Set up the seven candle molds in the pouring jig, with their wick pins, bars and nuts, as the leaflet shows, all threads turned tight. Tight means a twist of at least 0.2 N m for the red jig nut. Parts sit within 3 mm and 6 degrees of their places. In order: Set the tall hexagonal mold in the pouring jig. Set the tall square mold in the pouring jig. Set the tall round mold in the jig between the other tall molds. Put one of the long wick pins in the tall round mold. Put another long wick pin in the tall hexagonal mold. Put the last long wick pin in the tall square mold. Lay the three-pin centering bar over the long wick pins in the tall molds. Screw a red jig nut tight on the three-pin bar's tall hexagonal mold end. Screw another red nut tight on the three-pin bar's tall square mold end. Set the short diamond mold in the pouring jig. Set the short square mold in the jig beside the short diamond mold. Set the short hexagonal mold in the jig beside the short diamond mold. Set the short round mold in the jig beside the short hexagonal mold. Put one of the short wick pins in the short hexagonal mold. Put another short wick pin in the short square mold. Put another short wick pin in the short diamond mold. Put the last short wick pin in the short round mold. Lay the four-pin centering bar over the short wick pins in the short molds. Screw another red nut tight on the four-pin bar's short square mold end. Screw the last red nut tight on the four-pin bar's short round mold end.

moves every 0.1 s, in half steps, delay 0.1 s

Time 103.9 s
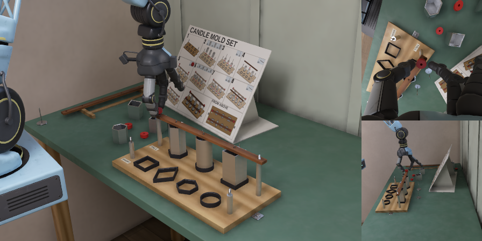C525 R475639579500600500525500597032t500471676i530624657m500527678r470623659e416484528

R500500500500402500500e520496483
R499500499500402500500
R500500500500404500500
R500500500500406500500
R501500499501436501500
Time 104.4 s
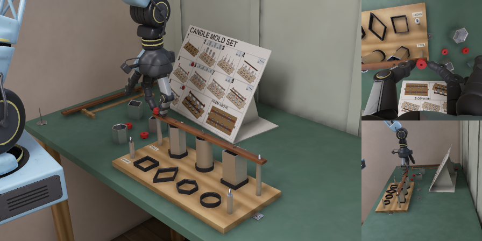C525 R475639579500600500440500580032t500471676i530624657m500527678r470623659e422483523

R499500499501474501500
R500500500500496500500
hold
Rt500501500r500502498
R500500500500502500500t500505500m500496500
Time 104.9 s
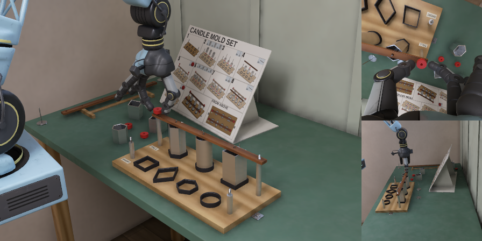C525 R475639579500600500419500559032t500471676i530624657m500527678r470623659e424483521

R499500501500504500500
R499500501500506500500t500505500m500496500
R500500500500506500500t500501500m500496500
R499500499500506500500t500503499m500497499
R499500499500504500500t500508497i500495504m500490496r500499500
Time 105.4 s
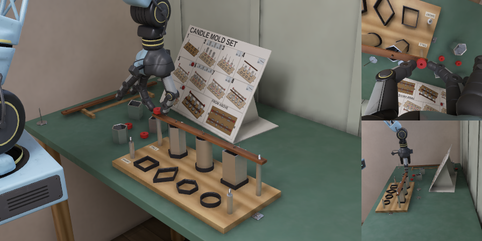C525 R475639579500600500422500562024t500475676i530624657m500522678r470622660e424483522

R500500500500504500500t500514495i500493506m500481493r500496503
R500500500500508500500t500516494i500492506m500479491r500493505
R500500500500536500500t500516494i500492506m500478491r500494504
R500500500500570500500i500492506r500496502e480502517
R500500500500590500500i500492505r500499500
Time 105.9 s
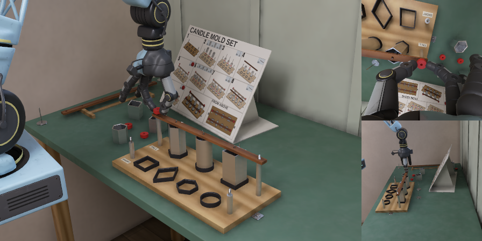C525 R475639579500600500430500572019t500477675i530615664m500520677r470610669e423483522

R499500501500594500500i500492505r500502499
R500500500501596501500i500492505
R500500500501598501500i500492505
R500500500500598500500i500492504e473504524
R499500501500598500500i500492504m500479492r500501499
